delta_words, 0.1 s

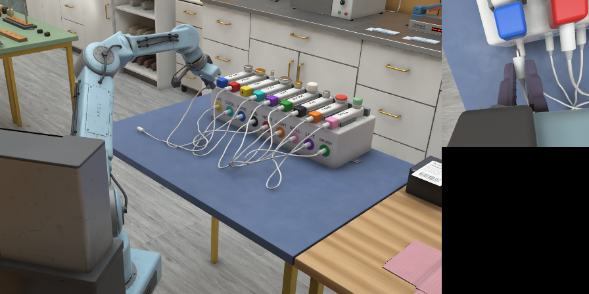R -27 570 1635, 39 85 36, 67 0 -74, 12. Camera 706, 1 44 90, 100 -2 0

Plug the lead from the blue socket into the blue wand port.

R right 2 up 2 away 1 ccw 1 close 11
